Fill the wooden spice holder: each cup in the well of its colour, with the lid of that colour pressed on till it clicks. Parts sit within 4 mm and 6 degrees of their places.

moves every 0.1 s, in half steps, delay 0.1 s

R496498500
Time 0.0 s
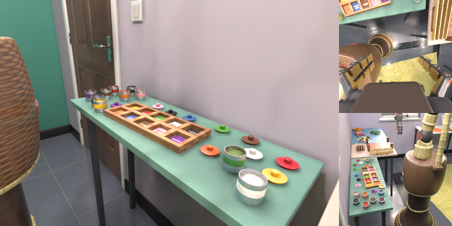C520 R457469311500600500558500419132e380343354

R495502509
R491508523
R483518548
R476528574
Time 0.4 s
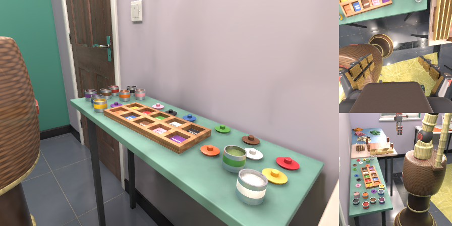C520 R456470315500600500558500419132e379343354

R470536591
R469540597500500500460
R469542599502500498460
R471542599502500498460
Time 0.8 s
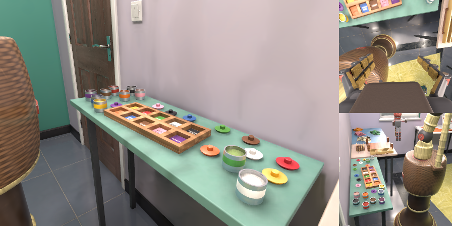C520 R451479334500600498558499419126e374343357

R469542597504500500460
R469542597504498500460
R469542599504500500460e506508497
R471542599504500500468
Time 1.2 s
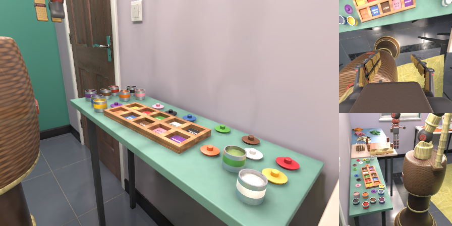C520 R445489355500600498558499419092e372344357

R471542599
R469542599
R469542599
R471542597
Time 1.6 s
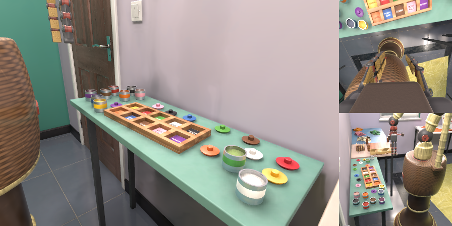C520 R439498377500600498558499419064e377346357

R471544597
R471544599
R471542599504500500500
R471540599
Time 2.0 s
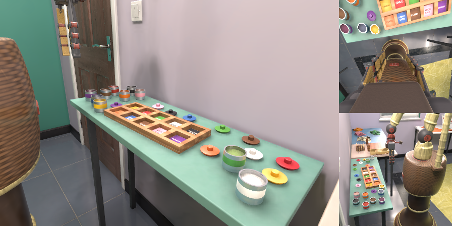C520 R433508398500600498558499419064e388349366

R471542599
R473542600
R471542597
R471542597
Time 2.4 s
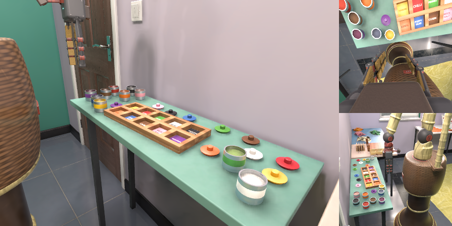C520 R427518420500600498558498419064e396354382

R471542597
R473542600
R473542600
R473544600
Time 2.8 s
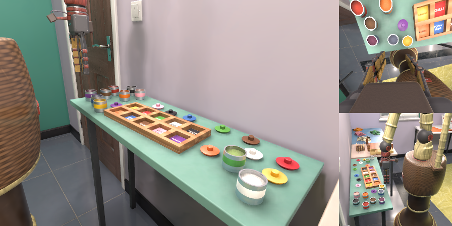C520 R421527441500600499558499419064e399362400

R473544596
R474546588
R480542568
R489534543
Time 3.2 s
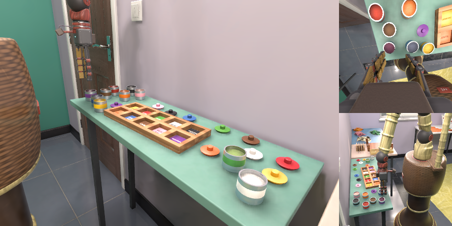C520 R415538461500600499558499419064e398373417

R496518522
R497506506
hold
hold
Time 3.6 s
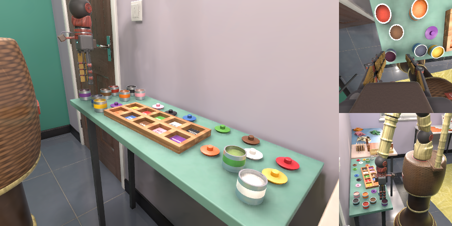C520 R414542465500600500558500419064e398377423

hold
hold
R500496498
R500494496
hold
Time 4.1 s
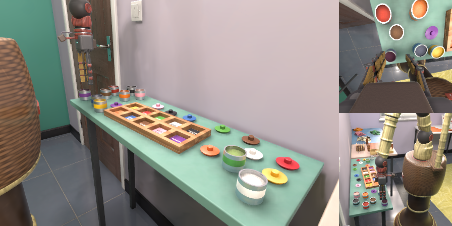C520 R414542466500600500558500419064e399378423

hold
hold
R486502502
R471510505
R465516506
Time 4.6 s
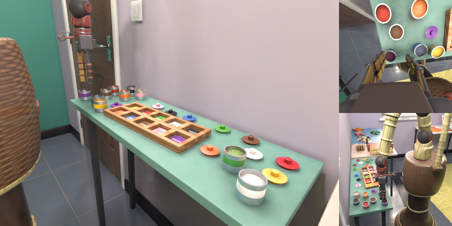C520 R413542466500600500558500419064e398378423

R469516507
R481508504
R494500499
hold
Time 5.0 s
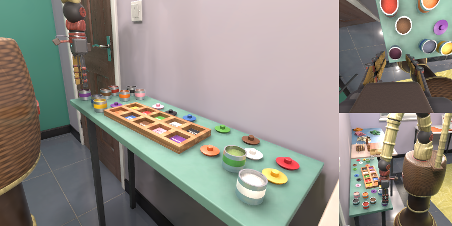C520 R407545468500600500558500419064e395380426

hold
hold
hold
R500514498
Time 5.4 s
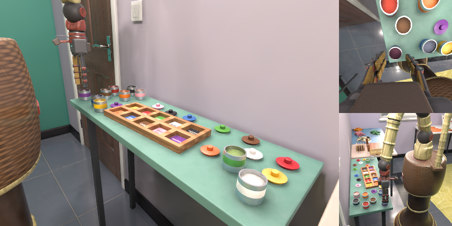C520 R407545467500600500558500419064e395380426

R502532496500500500481
R502538496
R502526498
R498512496
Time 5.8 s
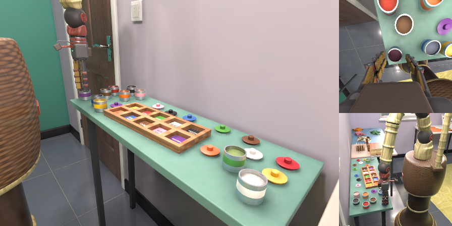C520 R408551467500600500558500419064e396384430

R498502496
hold
hold
hold
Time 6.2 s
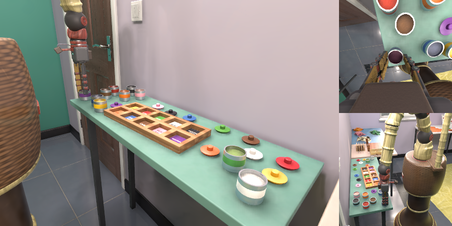C520 R408553467500600500558500419048e397386431

R500496498500500500496
hold
hold
hold
hold
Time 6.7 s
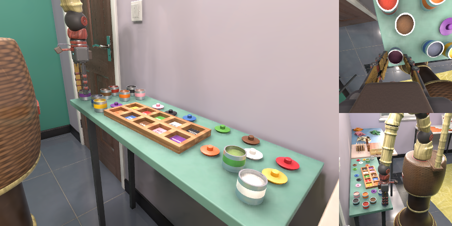C520 R408553467500600500558500419048e397386431

R498496498
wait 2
Re495506493
hold
R500492496
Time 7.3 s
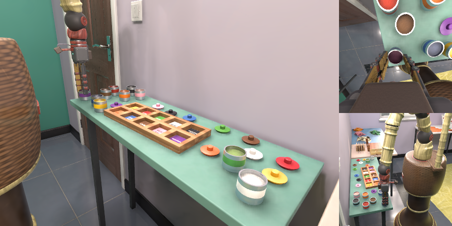C520 R408553467500600500558500419048e396386430

R500480496
R505462492
R519440478
R536428462
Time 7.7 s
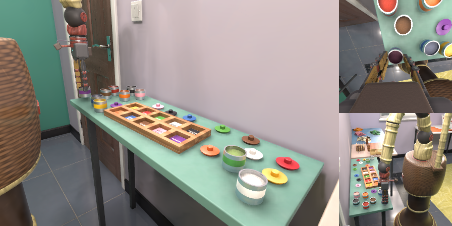C520 R409548467500600500558500419048e396383428

R556434446
R570450431
R579468424
R581480423
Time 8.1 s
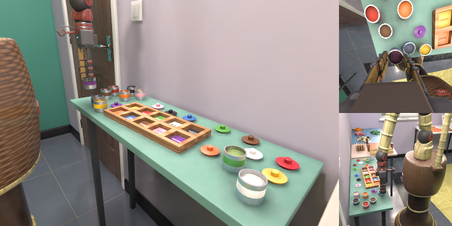C520 R421536454499600501558501419048e401373415

R579488422498500498500
R579494422
R579496420
R582498419
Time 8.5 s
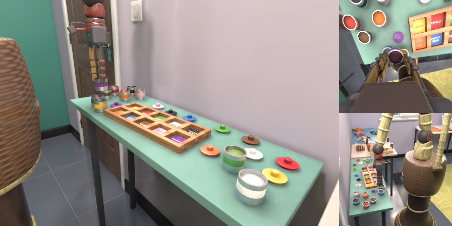C520 R438534438499600501558501419048e410370404

R583498421
R583498421
R583496421
R581498421
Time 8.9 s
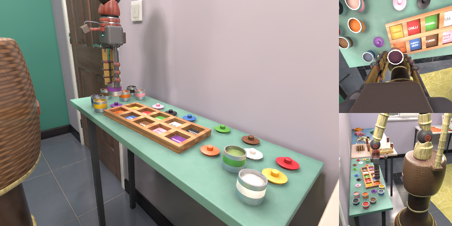C520 R456534422499600501558501419048e420370395

R581498421
R581498421
R583498421
R581498421
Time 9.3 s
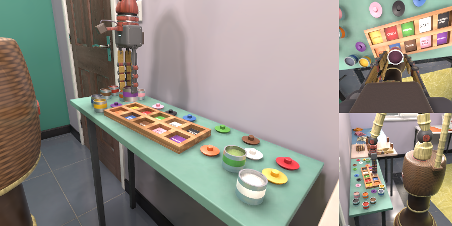C520 R473534405499600501558501419048e429371385

R583498421
R583498423
R581498423
R581500423
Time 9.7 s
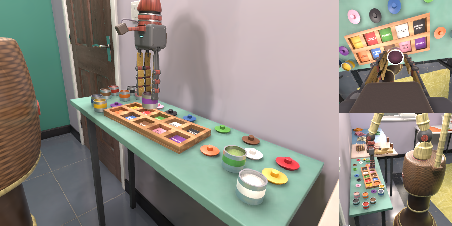C520 R491534389499600501558501419048e438374375

R579504424
R572508432
R550512449
R529514471
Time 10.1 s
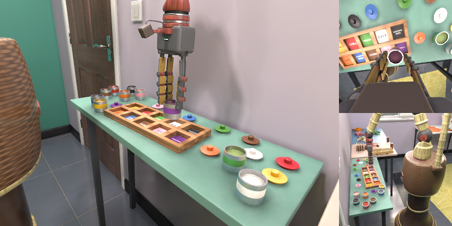C520 R506536373499600501558501419048e447379367

R511508489
R502500498
hold
hold
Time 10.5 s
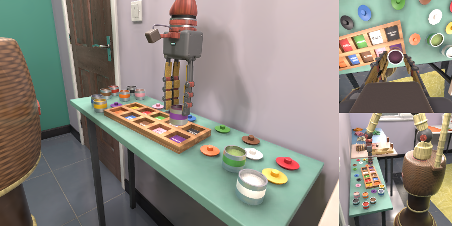C520 R509537371500600500558500419048e450381365

hold
hold
R498498502
hold
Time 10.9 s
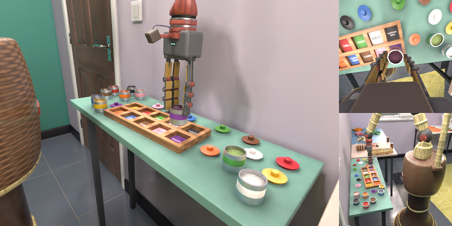C520 R509538371500600500558500419048e450382365

hold
hold
R498508498
R498522496
R496538496
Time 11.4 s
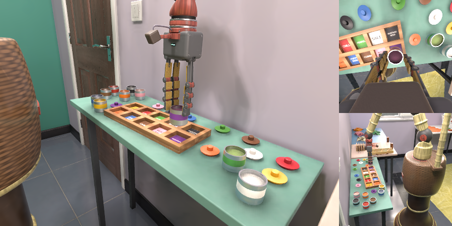C520 R509538371500600500558500419048e450382365

R498542496
R498538496
R498528498
R494520499
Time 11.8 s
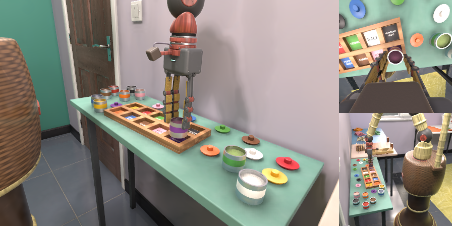C520 R510548370500600500558500419048e455388365

R496512502
R498504502
hold
R498498500
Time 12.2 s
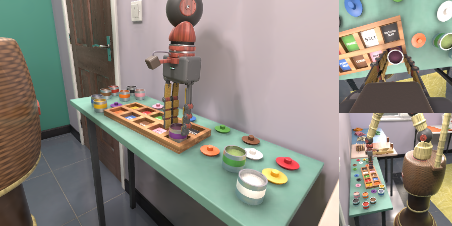C520 R509551370500600500558500419048e457391365

hold
R498498500500500500510
R498498500500500500509
hold
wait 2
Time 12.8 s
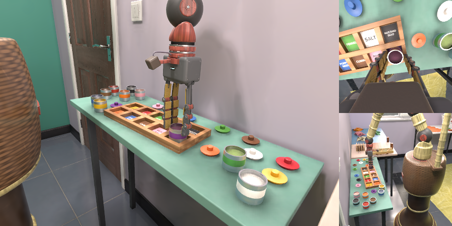C520 R509551370500600500558500419054e457391365

hold
R496494502
R496480502
R498462502
R497446506
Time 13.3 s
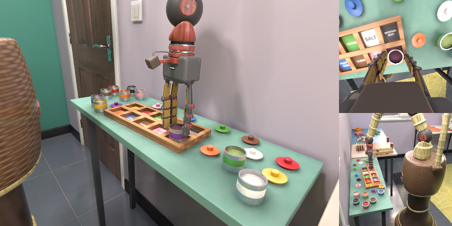C520 R509550370500600500558500419057e456390365

R490442513
R479460540500498500500
R466484567500494500500
R456498590500492500500
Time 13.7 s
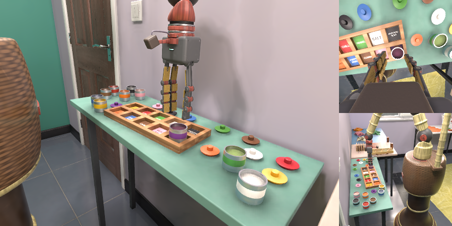C520 R508540374500600500559500419057e450383367

R455496600500492500500
R452496603502490500500
R452496603502488500500
R452496601502488500500
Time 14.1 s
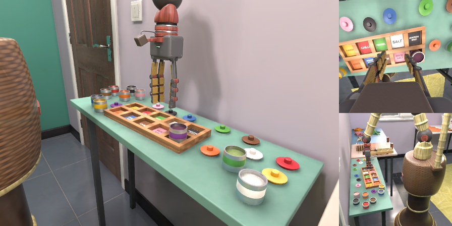C520 R499540394501600500564499423057e446381379

R452498601502488500500
R452498603502486500500
R452498603502486500500
R454496602502486500500
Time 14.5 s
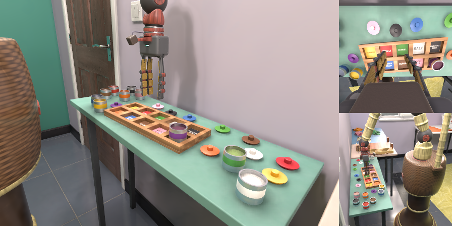C520 R489540416501600499571499429057e440381391

R454496602504486500500
R454496602504486500500
R452498601502486500500
R454498602502486500500
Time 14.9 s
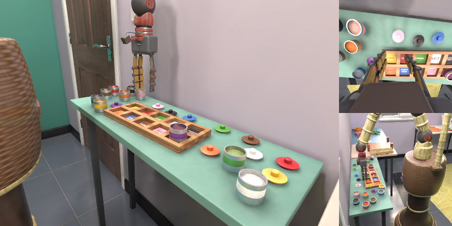C520 R479540439501600500577499437057e434382404

R456496604504486500500
R454496602504488502500
R455496600502488500500
R454498602502488500500
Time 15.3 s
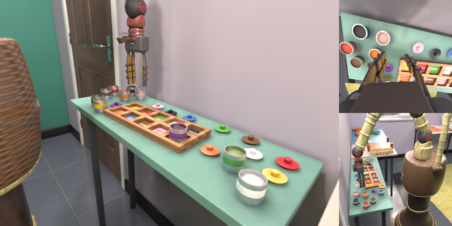C520 R469540461501600501583499445057e427385415

R455500600502490500500
R457506596502492500500
R462512588504492500500
R471518561
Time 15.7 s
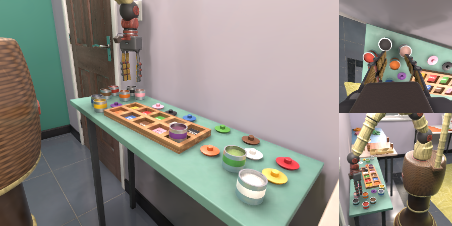C520 R460541483502600501587499451057e421390427

R484520532
R495510509
R500500500
hold
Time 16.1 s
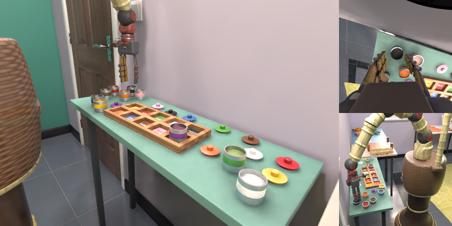C520 R456545493501600501588500453057e419395433

hold
hold
hold
R500498496
hold
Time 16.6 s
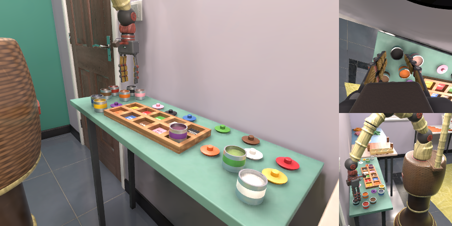C520 R456545493501600502588500453057e420395432

hold
R500494496
hold
hold
